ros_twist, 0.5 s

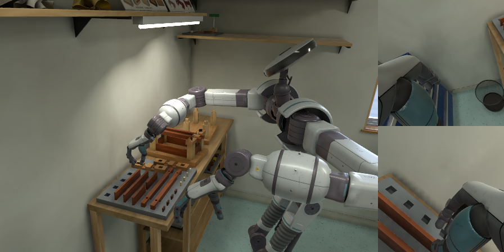R 786 -93 149, -1 -4 -100, 98 -20 -1, 22, tips 21 36 153, 30 79 155, 6 79 155. L 479 496 265, 0 0 -100, -100 0 0, 119, tips 22 14 152, 30 -130 154, 6 -130 154. Base. Camera 547 1305 920, -3 -93 -37, -100 2 2

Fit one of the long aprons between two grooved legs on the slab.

right_twist: {linear: {x: 0.084, y: 0.111, z: -0.071}, angular: {x: 0.07, y: -0.01, z: -0.28}}
right_gripper: {position: 0.022}
right_thumb: {thumb_x: 0.000, thumb_y: 0.000, thumb_z: 0.000}
right_index: {index_x: 0.000, index_y: 0.000, index_z: 0.000}
right_middle: {middle_x: 0.000, middle_y: 0.000, middle_z: 0.000}
left_twist: {linear: {x: 0.000, y: 0.000, z: 0.000}, angular: {x: 0.00, y: 0.00, z: 0.00}}
left_gripper: {position: 0.119}
left_thumb: {thumb_x: 0.000, thumb_y: 0.000, thumb_z: 0.000}
left_index: {index_x: 0.000, index_y: 0.000, index_z: 0.000}
left_middle: {middle_x: 0.000, middle_y: 0.000, middle_z: 0.000}
cmd_vel: {linear: {x: 0.000, y: 0.000}, angular: {z: 0.000}}
